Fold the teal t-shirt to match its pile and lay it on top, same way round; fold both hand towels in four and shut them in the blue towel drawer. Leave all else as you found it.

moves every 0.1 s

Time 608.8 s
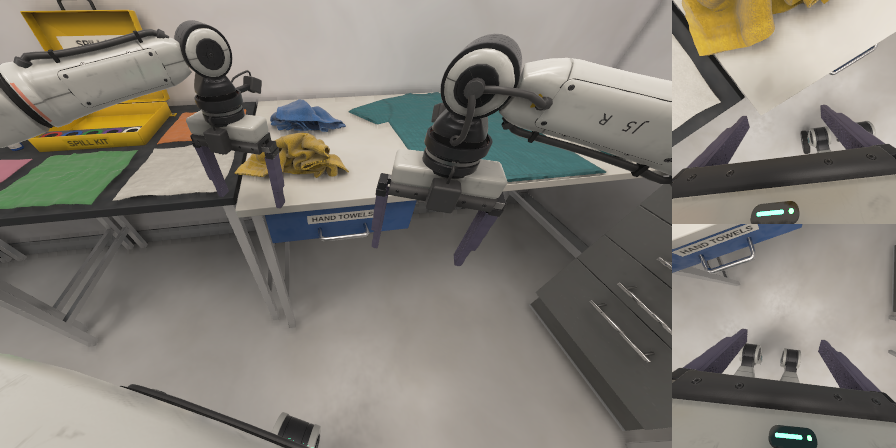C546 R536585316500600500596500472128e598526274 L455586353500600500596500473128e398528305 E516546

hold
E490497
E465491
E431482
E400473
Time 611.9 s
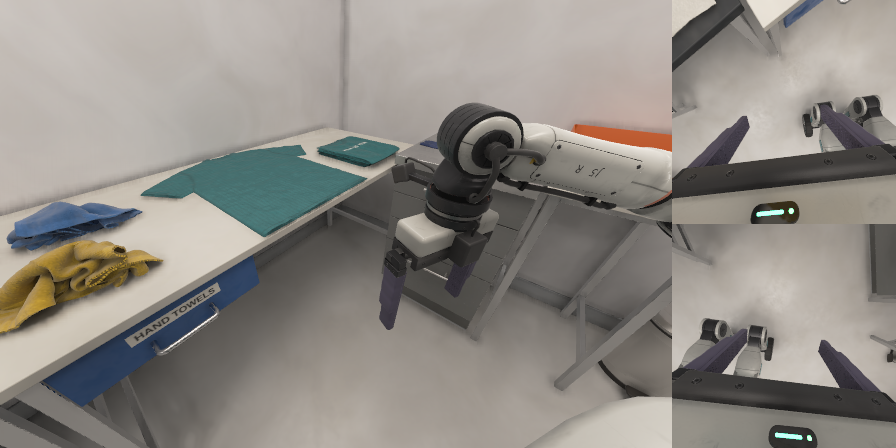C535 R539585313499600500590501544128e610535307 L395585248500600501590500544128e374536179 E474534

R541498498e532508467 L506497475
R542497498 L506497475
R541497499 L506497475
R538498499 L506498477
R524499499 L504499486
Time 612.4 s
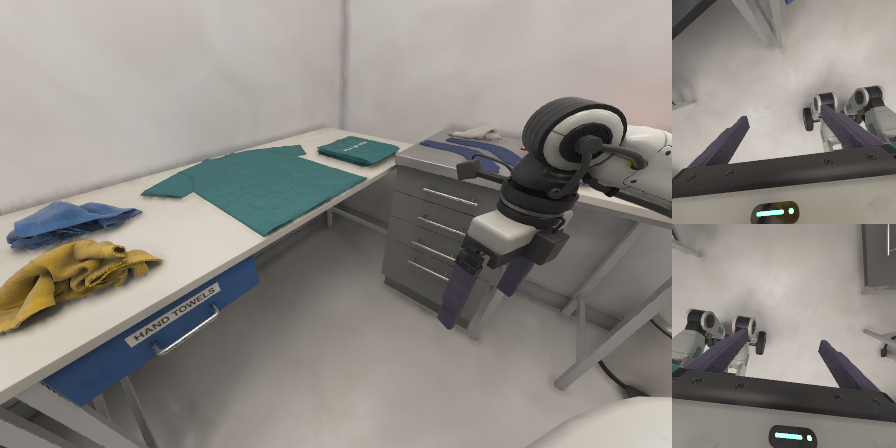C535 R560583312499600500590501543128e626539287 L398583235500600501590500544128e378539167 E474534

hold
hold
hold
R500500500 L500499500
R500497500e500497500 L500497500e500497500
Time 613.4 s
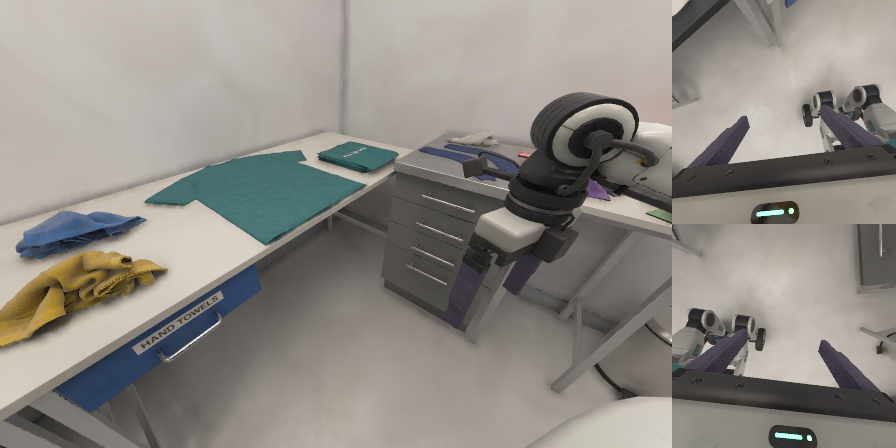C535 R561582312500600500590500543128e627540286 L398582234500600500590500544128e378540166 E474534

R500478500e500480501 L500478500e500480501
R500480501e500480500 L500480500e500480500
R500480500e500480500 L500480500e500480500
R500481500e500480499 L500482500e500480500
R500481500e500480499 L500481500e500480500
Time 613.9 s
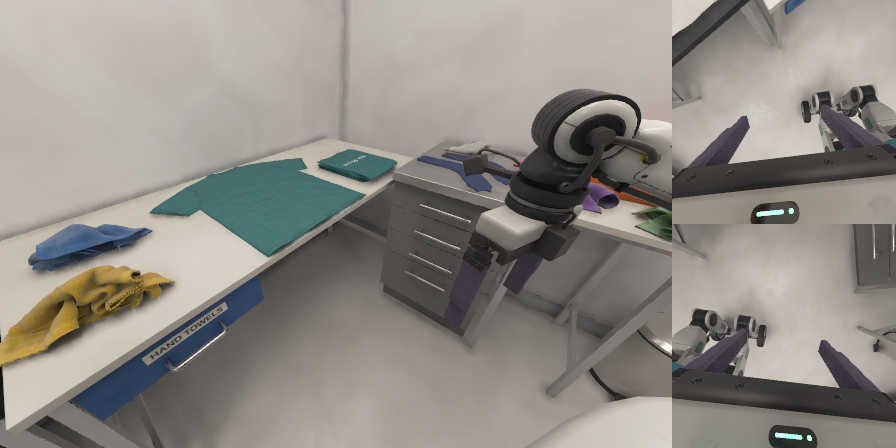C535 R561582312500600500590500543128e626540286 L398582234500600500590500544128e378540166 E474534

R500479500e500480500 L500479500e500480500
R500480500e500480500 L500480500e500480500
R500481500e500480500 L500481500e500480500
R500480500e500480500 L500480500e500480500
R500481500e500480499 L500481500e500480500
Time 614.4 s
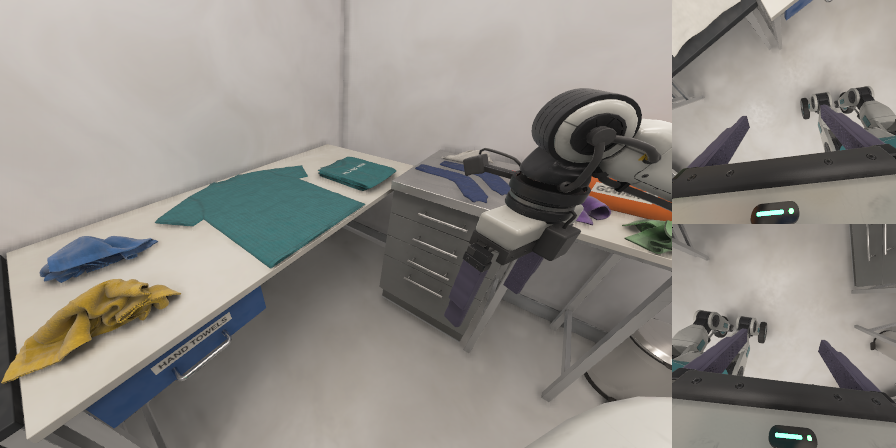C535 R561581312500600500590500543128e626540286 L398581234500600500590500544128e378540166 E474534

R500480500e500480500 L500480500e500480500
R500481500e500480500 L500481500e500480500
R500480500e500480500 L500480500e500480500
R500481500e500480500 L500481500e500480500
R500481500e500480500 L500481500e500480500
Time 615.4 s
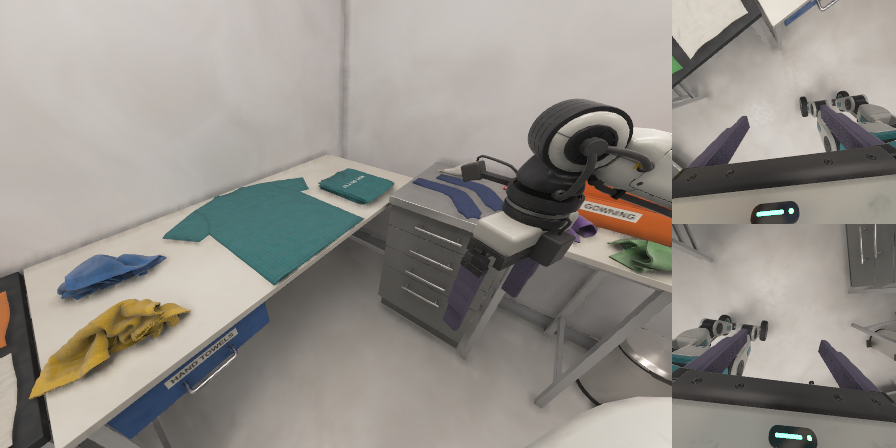C535 R561584312500600500590500543128e627539285 L398584234500600500590500544128e378540166 E474534

hold
hold
B500500499
B500500494
B500500486
B500500476
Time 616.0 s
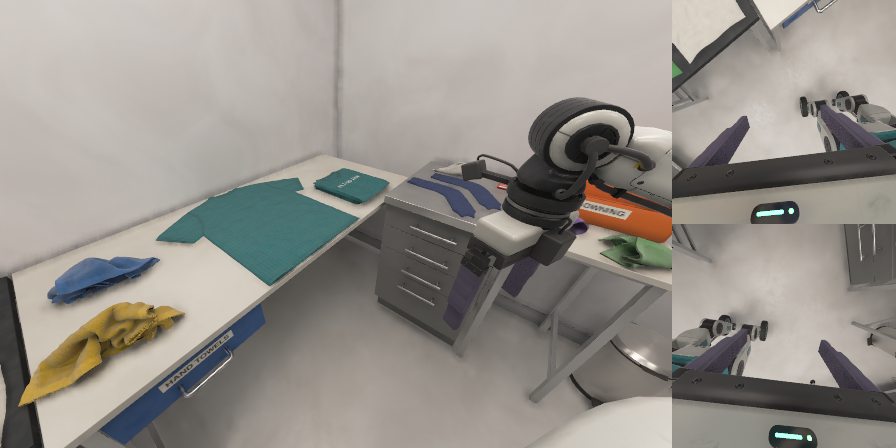C535 R561583312500600500590500543128e626539287 L398583234500600500590500544128e379540165 E474534

R501500500 B500500466
L500499501 B500500457
B500500449
B500500442
B500500436
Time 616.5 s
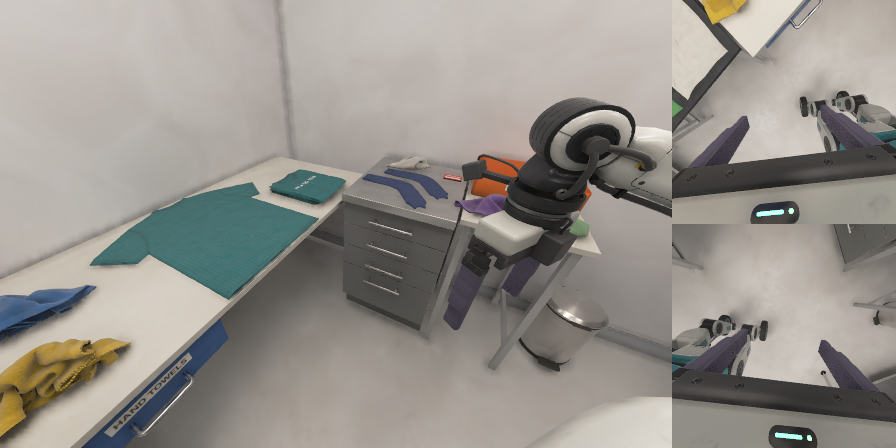C535 R561583312500600500590500543128e625539288 L398583234500600500590500544128e379539163 E474534

R501500499 B500500430
B500500426
L501500501 B500500423
B500500421
L500500500 B500500419
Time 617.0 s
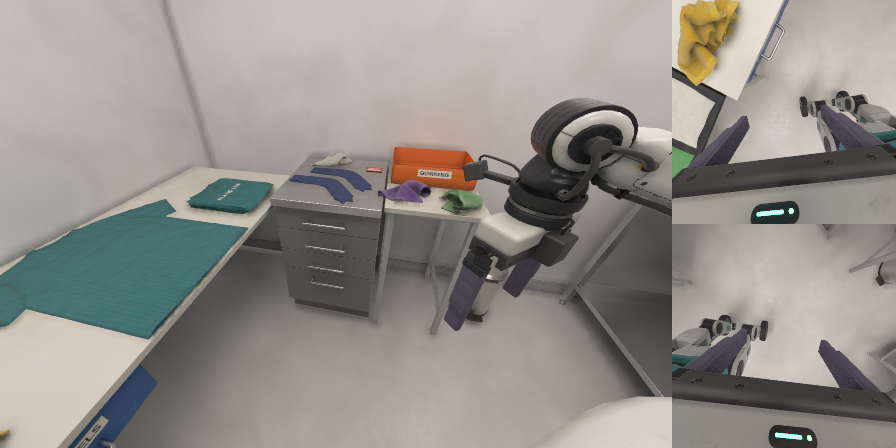C535 R561583312500600500590500543128e625539288 L399583235501600500590500544128e379539162 E474534

B500500420
B500500422
B500500425
B500500428
B500500433
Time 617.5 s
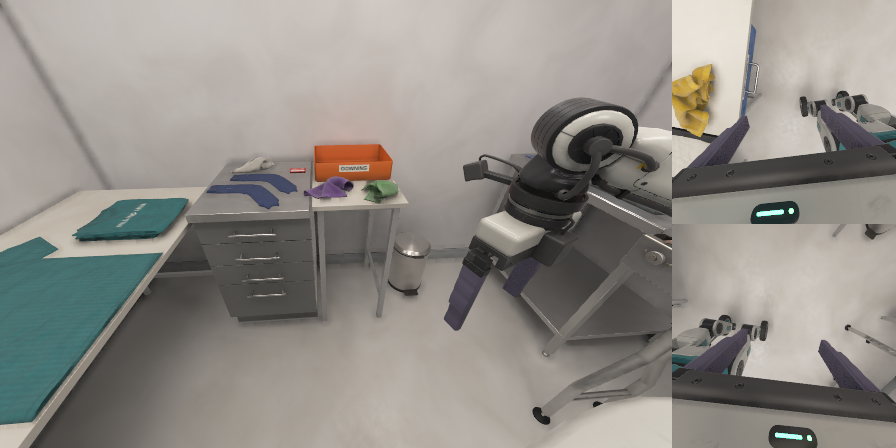C535 R561583312500600500590500543128e625539288 L399583235500600500590500544128e379539163 E474534

B500500439
B500500447
B500500455
R499500500 L500500499 B500500463
B500500472
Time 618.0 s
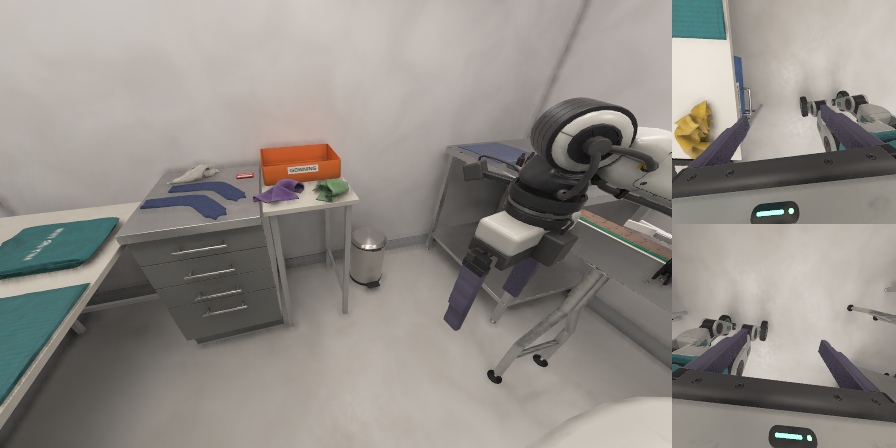C535 R561583312500600500590500543128e626539286 L399583234500600500590500544128e379539165 E474534

B500500481
B500500491
R499499501 L499500499 B504500498
B512500501
B523500501
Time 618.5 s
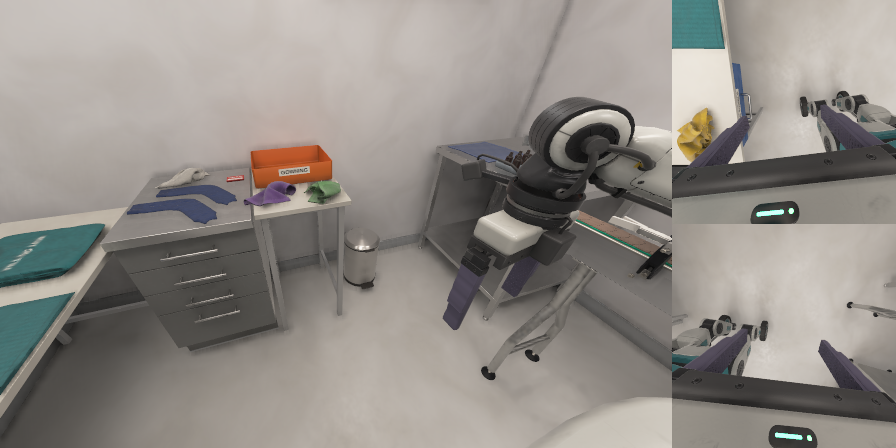C534 R561583313500600500590500543128e627539285 L398583234500600500590500544128e379540165 E474534

B535500500
B545500500
B552500500
B558500501
B563500501
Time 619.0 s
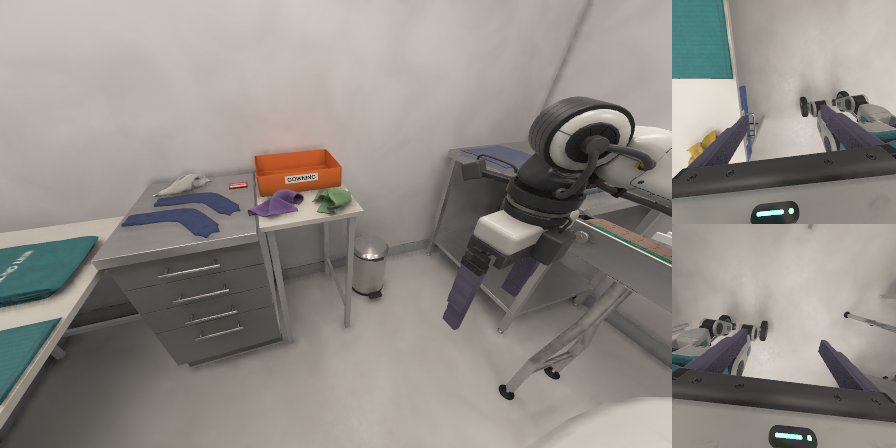C535 R561583313500600500590500543128e628539283 L398583234500600500590500544128e380540163 E474534

B565500501
B566500500
B565500500
B562500501
B556500501
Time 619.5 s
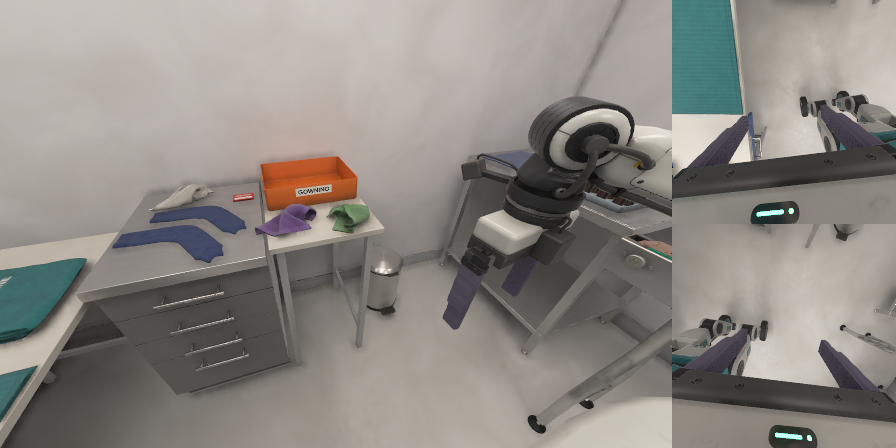C535 R561583312500600500590500543128e628539282 L398583234500600500590500544128e380540163 E474534

B549500501
B541500500
B532500500
B521500500
B510500500
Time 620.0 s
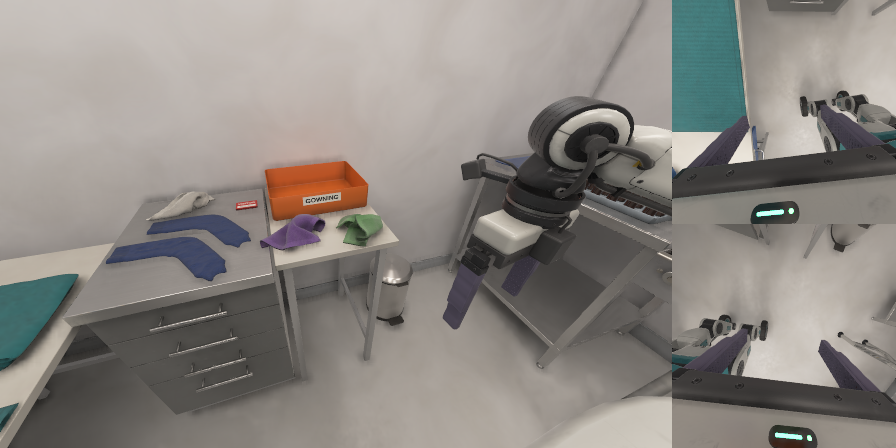C535 R561583312500600500590500543128e627539285 L398583234501600500590500544128e379539165 E474534

R501500498 B503500503
B504500509
B510500516
B516500524
B521501532
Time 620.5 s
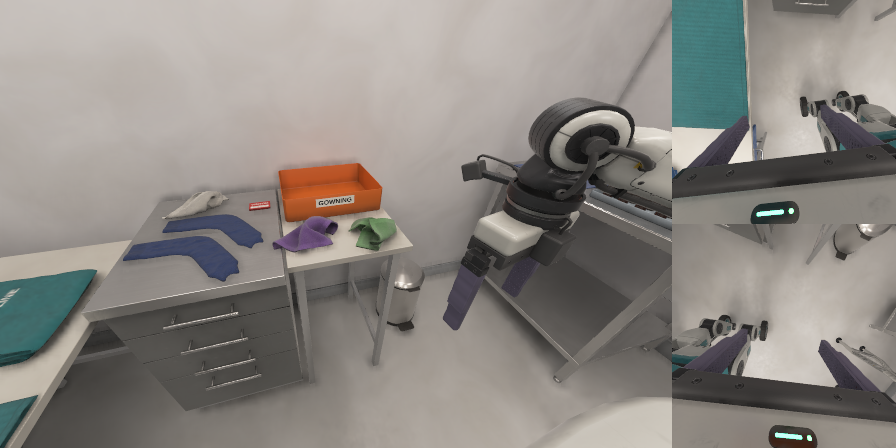C535 R561583312500600500590500543128e628539283 L398583234500600500590500544128e378540166 E474534

R499500501 B525501539
B529501545
R499500501 L500500500 B533501551
L500500500 B536502558
B540503563
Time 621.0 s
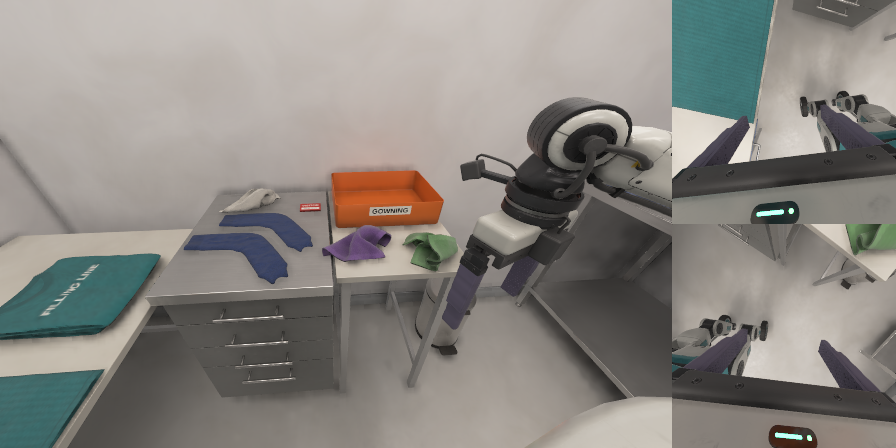C535 R560583313500600500590500543128e629539281 L398583234500600500590500544128e378540167 E474534

L499501499 B543503568
R499500500 B545503572
B547503576
B549503578
R499500500500499500500 B551504580
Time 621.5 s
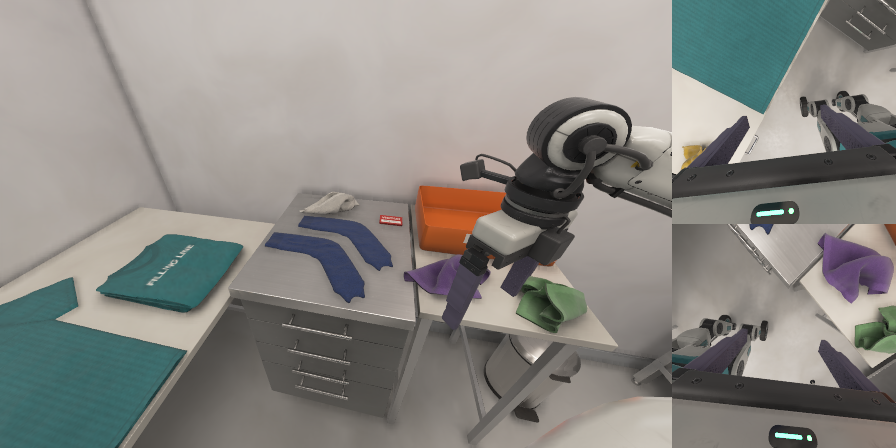C535 R560583313500600500590500544128e630539280 L398583234500600500590500544128e378540167 E474534

B552504582
B552504583
B551504583
B551504582
B551504581
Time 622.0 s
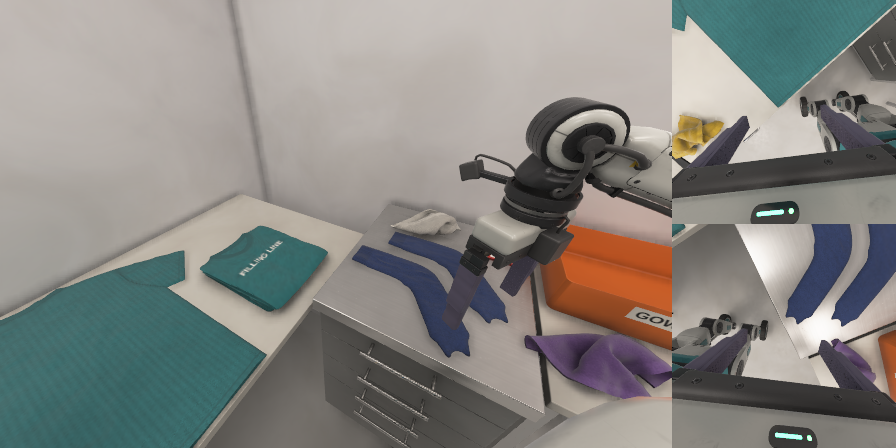C535 R560583313500600499590500544128e630539280 L398583234500600500590500544128e378540167 E474534

B549504579
B547504575
B545503572
B543502568
B539502563
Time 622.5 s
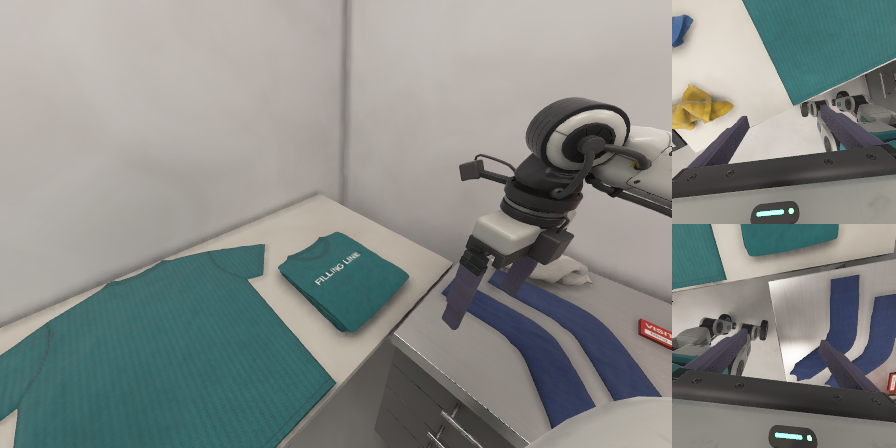C535 R560583313500600499590500544128e629539281 L398583234500600500590500544128e378540166 E474534

B536502557
B532502551
B528501545
B524501539
R501499499 B520500532
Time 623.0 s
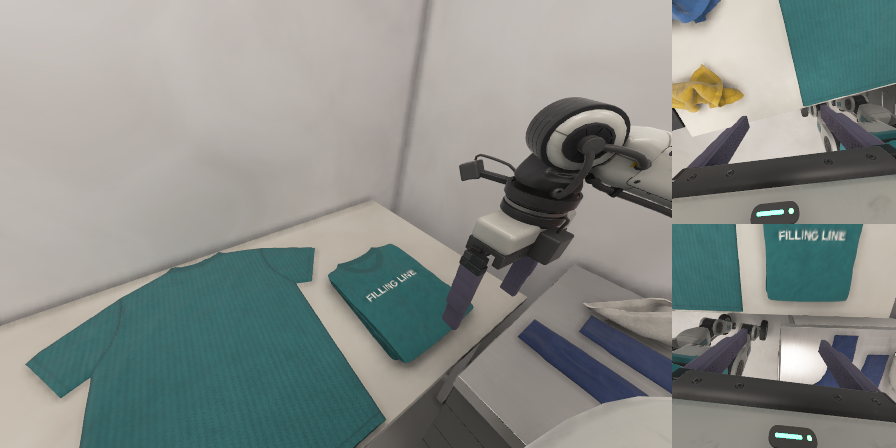C535 R560583313500600499590500544128e628539283 L398583234500600500590500544128e378540166 E474534

L500500500 B515500524
R501500499 B510500516
R502500499500501500500 L501499501 B505500508
hold
hold
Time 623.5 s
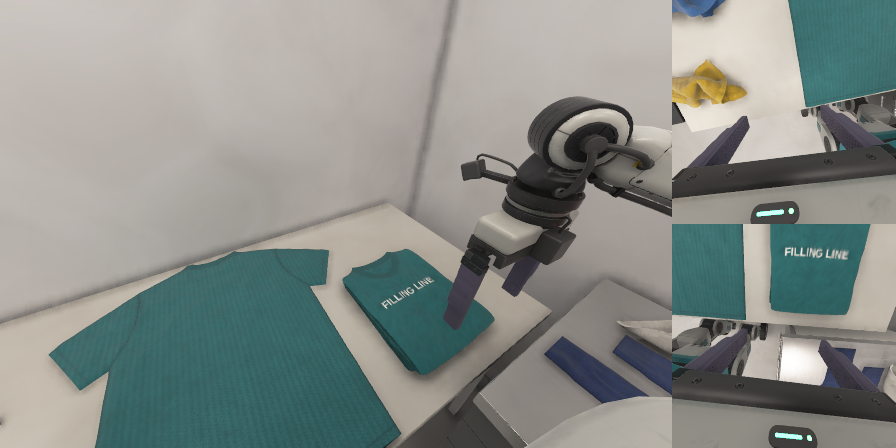C535 R561583312500600499590500543128e627539286 L398583234500600500590500544128e378540166 E474534

hold
hold
hold
E507508
E525532
E548560
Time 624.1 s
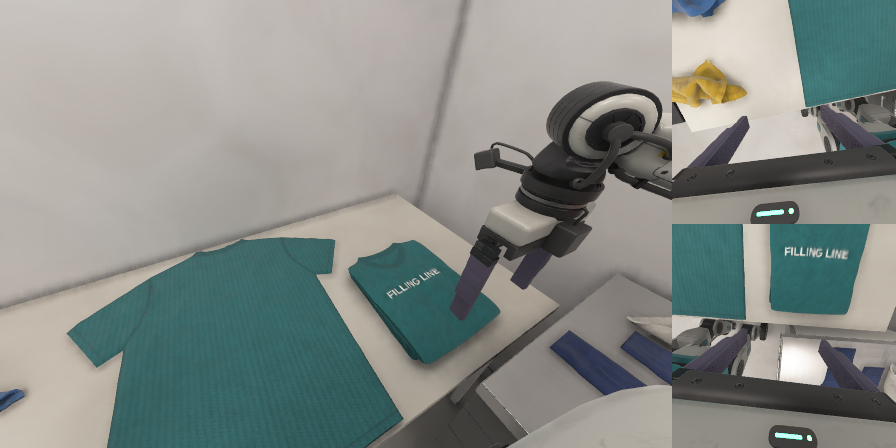C539 R565582310500600500592500538128e630538279 L399582241500600500592500538128e375538174 E477538

E562579
E560575
E541551
hold
hold
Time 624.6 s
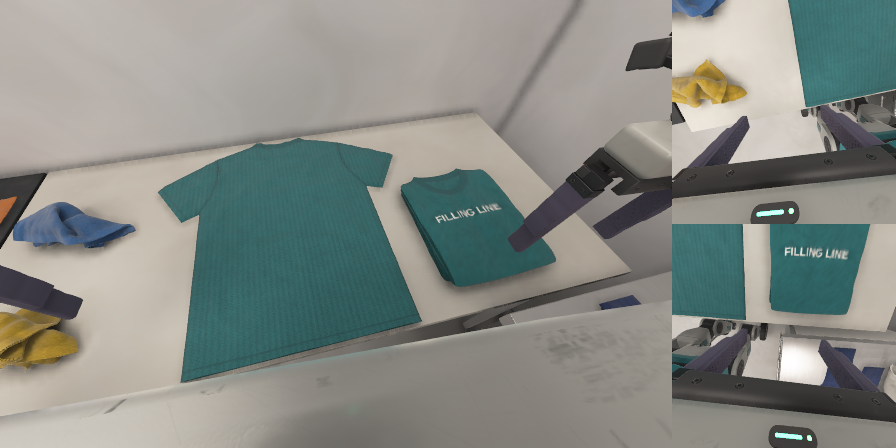C556 R583576295500600500599500515128e638532250 L405576269500600500599500515128e365532209 E491556

hold
hold
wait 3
R500505500e500505500 L500505500e500505500
R500513500e500513500 L500513500e500513500
R500521500e500519499 L500521500e500519500
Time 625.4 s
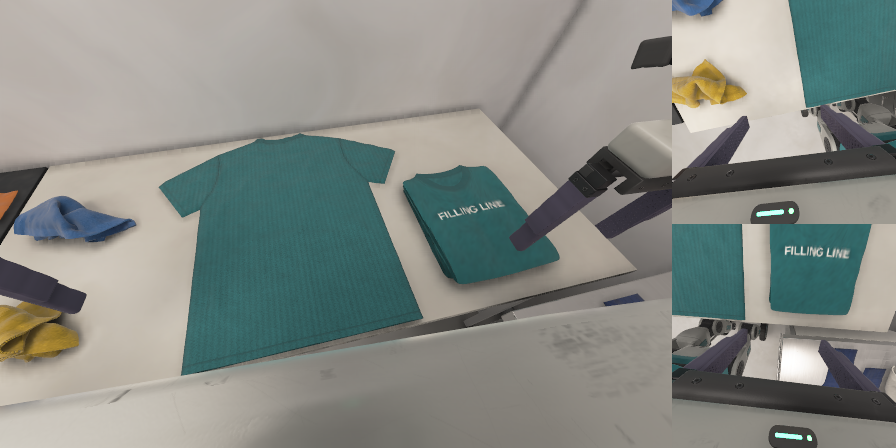C556 R583576295500600500599500514128e638532250 L405576269500600500599500515128e365532210 E491556

R500525500e500521498 L500525500e500521499
R500524500e500521499 L500524500e500521499
R500521500e500521500 L500521500e500521499
R500520500e500521500 L500520500e500521500
R500516500e500520502 L500516500e500520502
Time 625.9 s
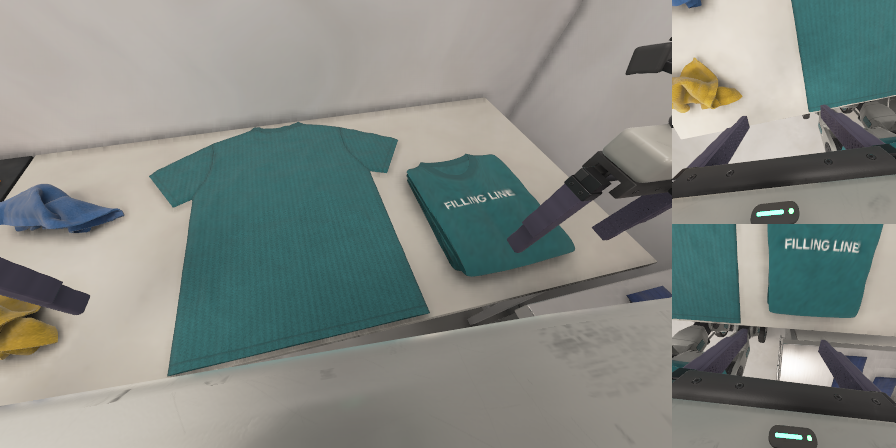C556 R583577295500600500599500514128e638532249 L405577269500600500599500515128e365532209 E491556

R500508500e500514502 L500508500e500513502
hold
hold
hold
hold
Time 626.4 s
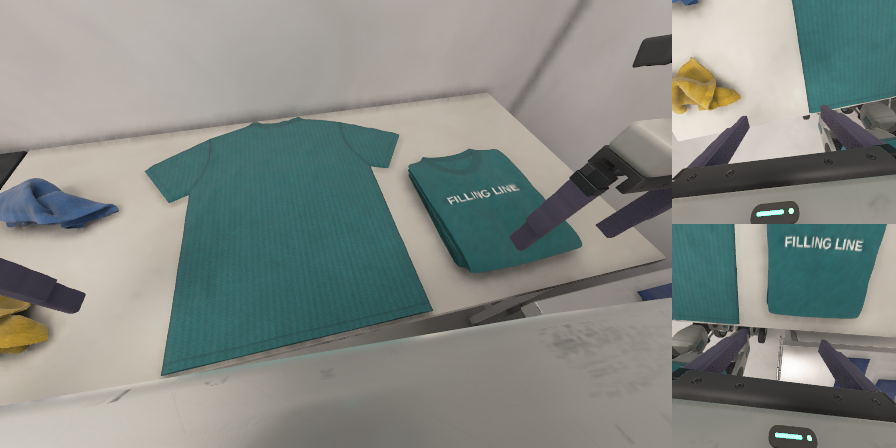C556 R583576295500600500599500514128e638532250 L405576269500600500599500515128e365532210 E491556

hold
B500500504
B500500514
R500500500 B500500526
B500500538
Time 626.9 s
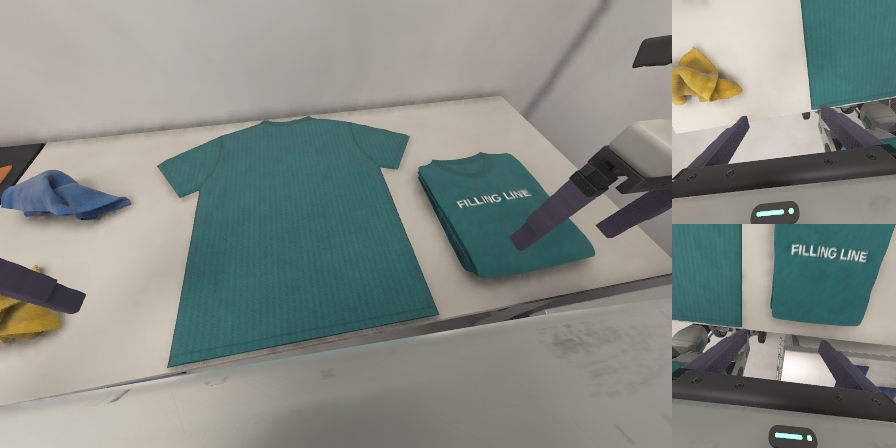C556 R583576295500600500599500514128e639532248 L405576269500600500599500515128e365532212 E491556

R499500501 L500500499 B500500548
B500500557
B500500564
L499500500 B500500570
B500500575
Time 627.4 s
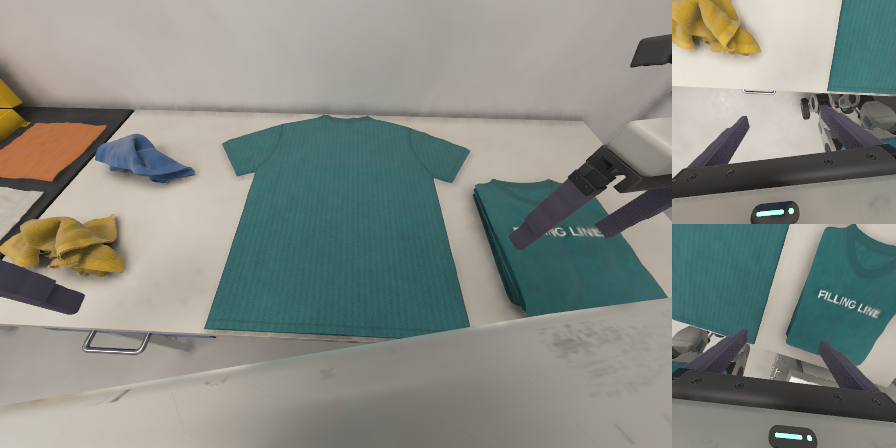C556 R583576295500600499599500514128e639532246 L405576269500600500599500515128e365532213 E491556

B500500577
B500500577
B500500576
B500500573
B500500568
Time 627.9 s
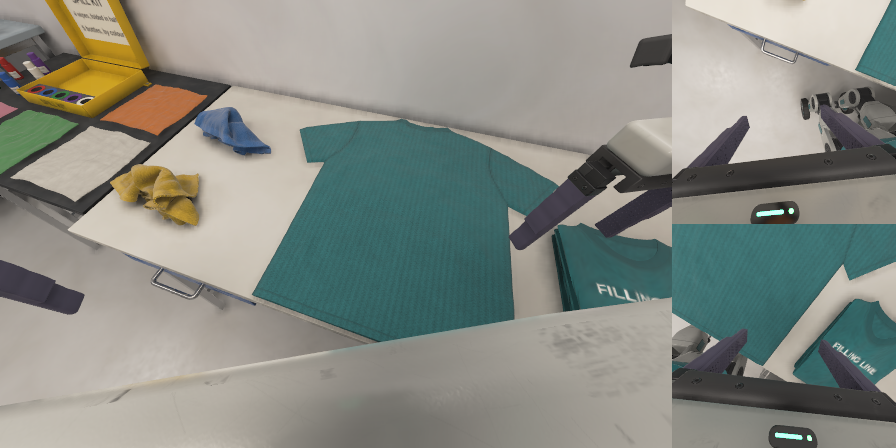C556 R583576295500600499599500514128e639532247 L405576269500600500599500515128e365532213 E491556

B500500561
B500500553
B500500543
B500500533
L501500500 B500500522
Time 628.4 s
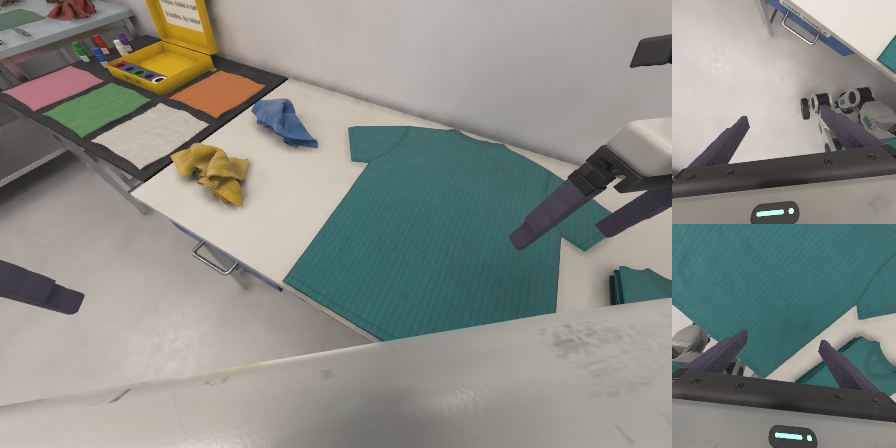C556 R583576295500600499599500514128e638532249 L405576269500600500599500515128e365532211 E491556

R501500499 B500500510
L501500501
hold
hold
hold
E499500
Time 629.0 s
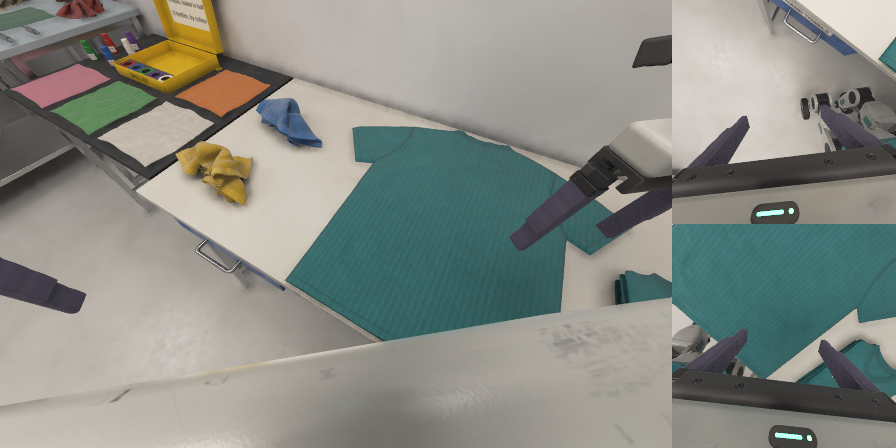C556 R583576295500600500599500514128e638532250 L405576269500600500599500515128e365532210 E491556

E486497
E460492
E432487
E417484
E425485
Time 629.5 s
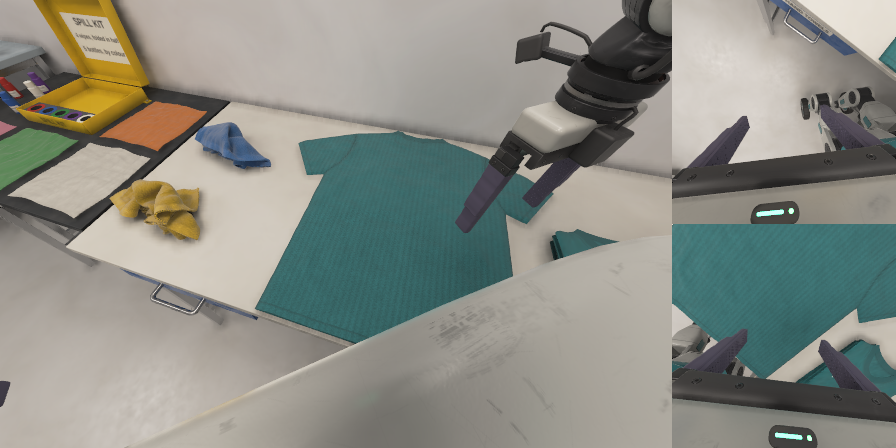C553 R563577314500600500591500541128e628533286 L399577240500600500591500541128e377533173 E476553

E451490
hold
hold
hold
hold
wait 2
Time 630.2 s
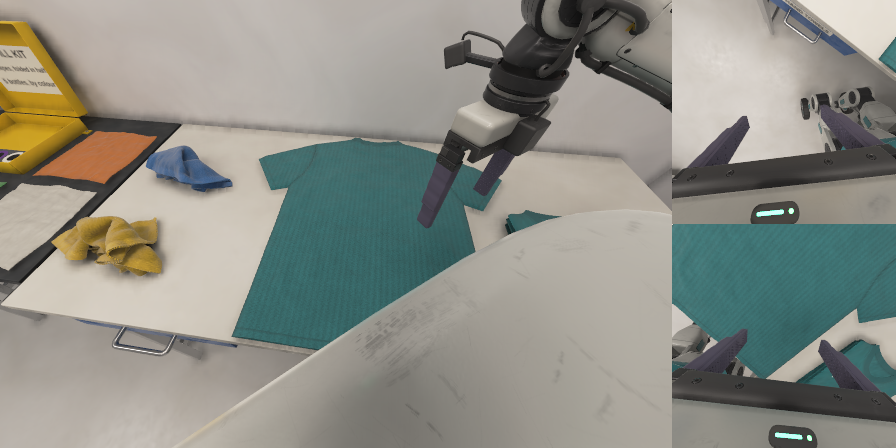C552 R552577321500600500585500552128e620533301 L398577227500600500585500552128e385533157 E468552

R483501515503500502460 L509503508500503500460
R466502530506501503460 L518506515500506500460
R460504536507501504460 L521508519500507500460
R460504535507500504460 L521508519500507500500
R461504535508500505460 L522508518500507500500
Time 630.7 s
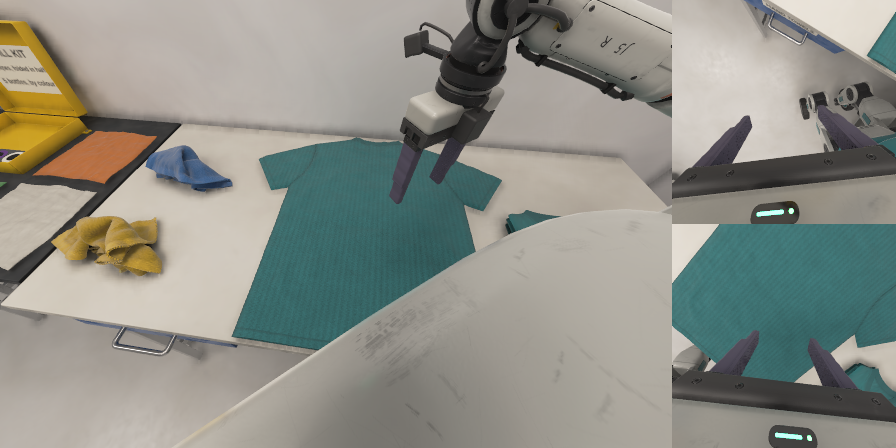C552 R536578335495600509586500551088e610531313 L407580235500600500590500544108e380531167 E468552

R461506536508501505462 L522509519501507499460
R461507535507501505500e475499520 L522510519501507499460
R461508535507501505500e476498518 L522510519500507500460
R462508535508501505500 L521511520500507500460
R463510535508500504500 L522511520501507499500
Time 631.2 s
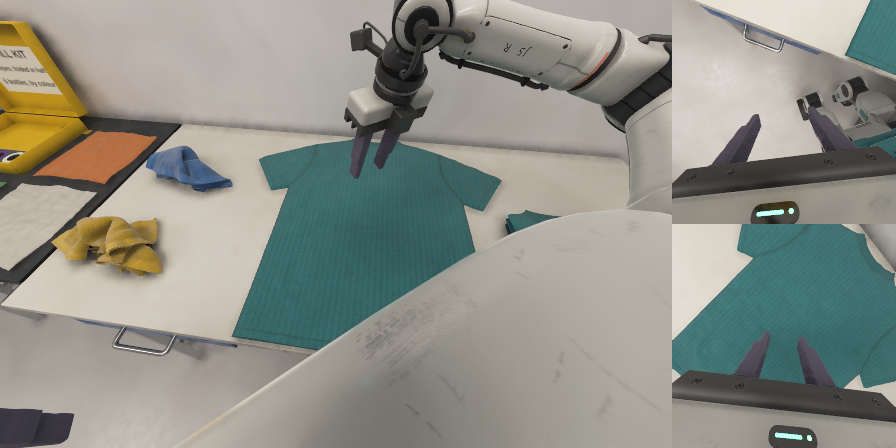C552 R515583354488597521587500550050e596531325 L419586245500600499595501531074e376529185 E468552

R463510534508500504500 L522511520501507499472e498496534
R463510534508501505500 L522512520500507500500
R463511535508501505500 L522512520500507500500
R464512535508501505500 L522513520501507500500
R464512534508501505500 L521513521501507499500
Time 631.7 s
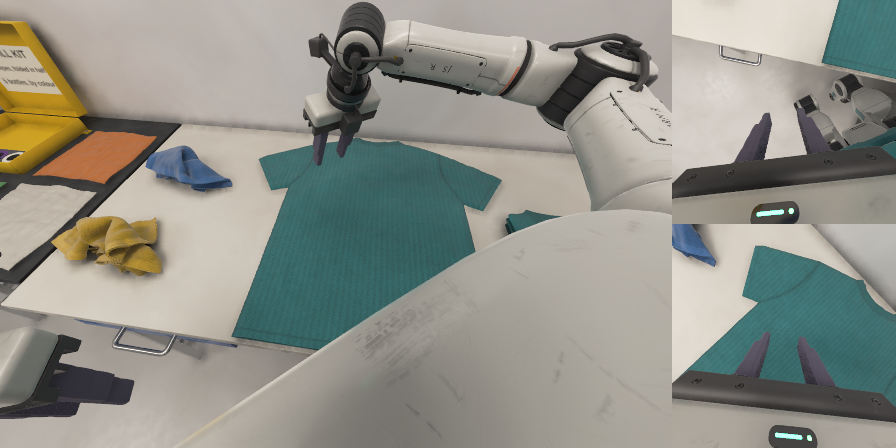C552 R495589372481592534587500549050e581534332 L431592256499600500598501519046e376528205 E468552

R465513533508500505500 L522513521501507499500
R465513534508500504500 L522513521500507500500
R465513534508501504500e470505506 L522514521500507500500
R465513534508501505500 L522514521501507500500
R465512534508501505500 L522514521501507500500
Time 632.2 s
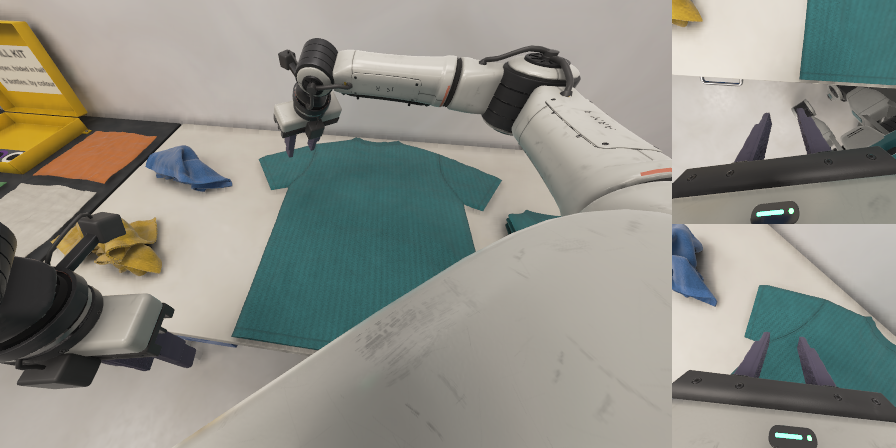C552 R476596390475585546588500548050e565538336 L443600267500600500600500505046e381531226 E468552

R466515533507501504500 L523515522501507500500e514505531
R466517533507500504500 L523516522500507499500e515505529
R467519532507500503500 L523517522500507499500
R468521532507501503500 L523518523501507500500
R468523532507501504500 L523518524501507500500
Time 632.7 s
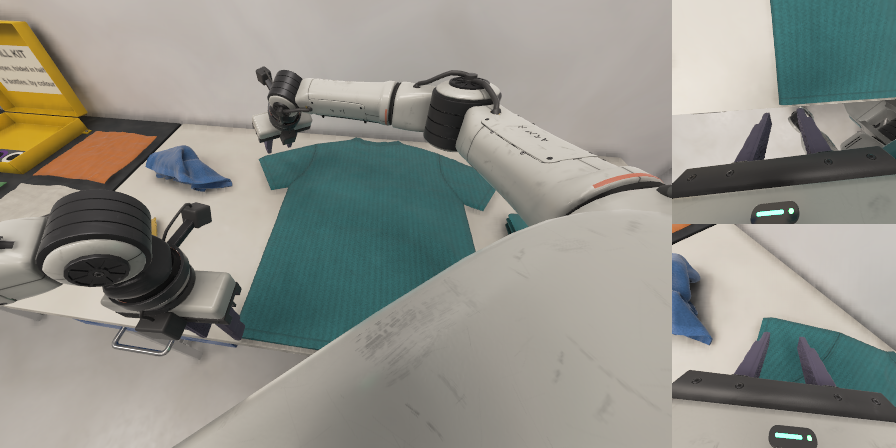C552 R458606407471578556588500547050e543545335 L455609279500600500600500492046e391535243 E468552

R471522531506501504500 L521517521500507500500
R482513519504501502500 L513511513
R494504507 L504503505501501499500
hold
hold
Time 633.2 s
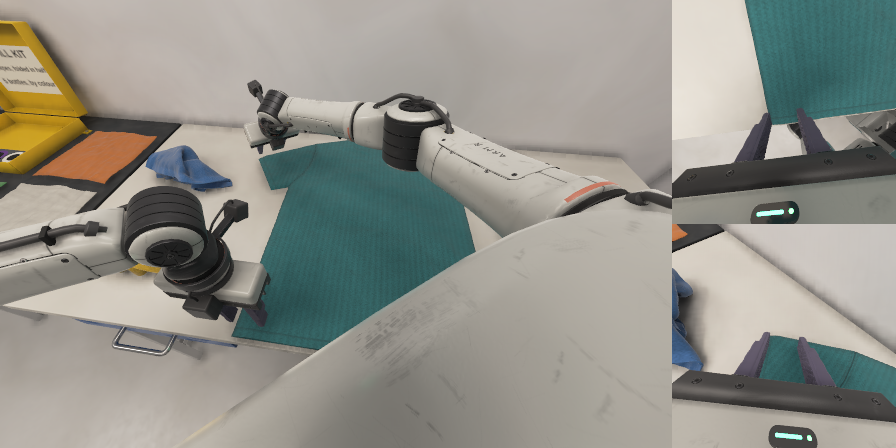C552 R449612415469573560589500546050e530550331 L461613286500600500599500485046e396538249 E468552

L500500500
hold
hold
R501500501
hold
hold
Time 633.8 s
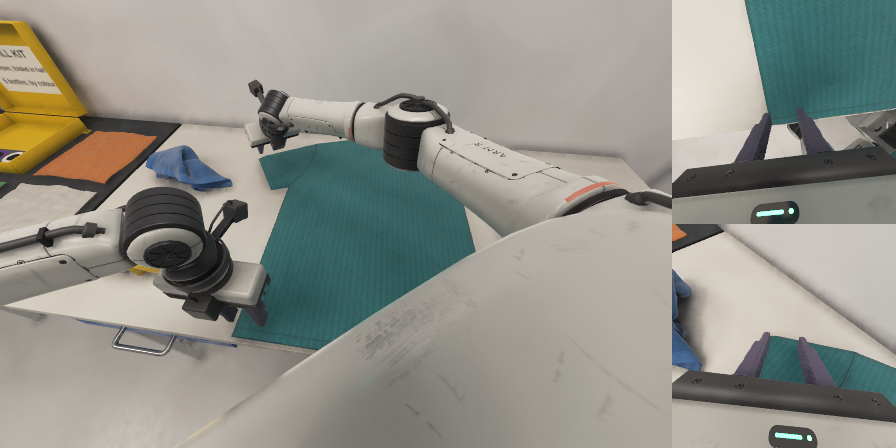C552 R450612416469573560589500546050e530550330 L461613285500600500599500486046e396538249 E468552

hold
R499508497 L499509499
R497517495 L499518499
R495522494 L499522499
R496520494 L499520498
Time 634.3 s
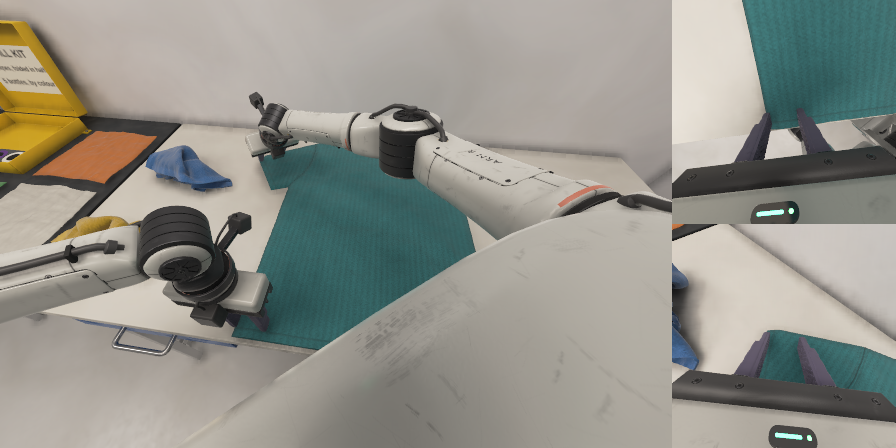C552 R448619414469573560589500546050e529552329 L461621285500600500599500486046e396542249 E468552

R498512496 L499512499
R500504499
hold
L500500500
R500501500
R500502500 L500502500
R500504500 L500504500
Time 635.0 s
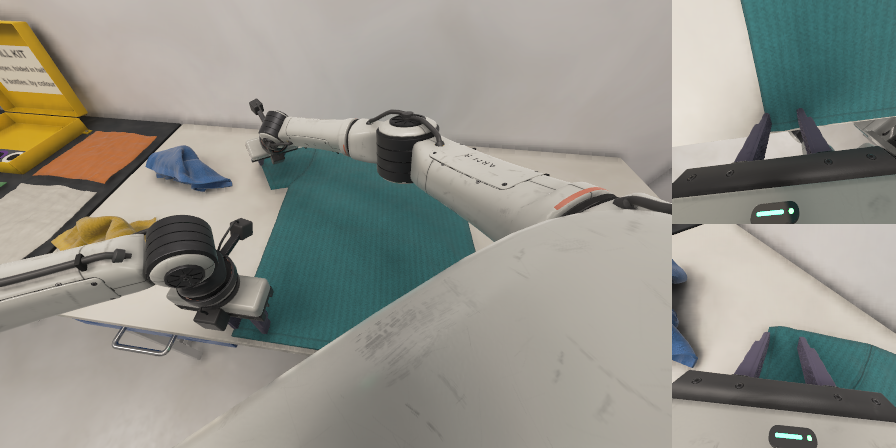C552 R448621413469573560589500546050e528554329 L461623285500600500599500486046e396544248 E468552

hold
hold
R503503502500500500490 L503503500500500500490
R506502503500500500490 L506502499500500501490
R506502503500500499490 L505502499500500501490
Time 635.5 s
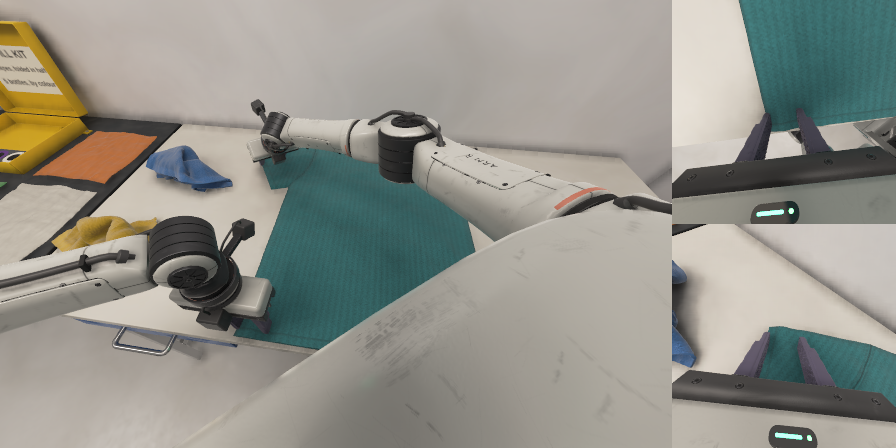C552 R449621414468573561589500546049e529554329 L462623285500600500599500486036e397544249 E468552

L502502499500500500497
R501502500499500500495
L500502500499500500497
hold
R500502500500500499500
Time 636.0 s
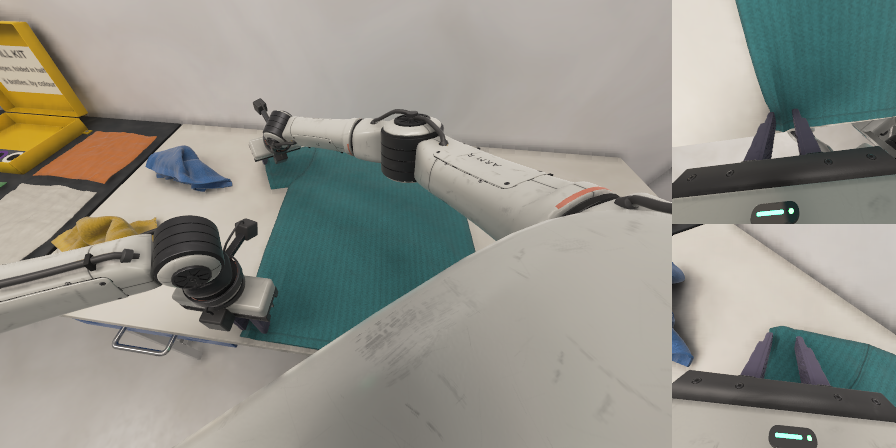C552 R450621414468573560589501546040e529554329 L462623285500600500599500486030e397544249 E468552

hold
hold
hold
R504502502500500500490 L503502499500500500490
R506502503500500500490 L506502499500500500490
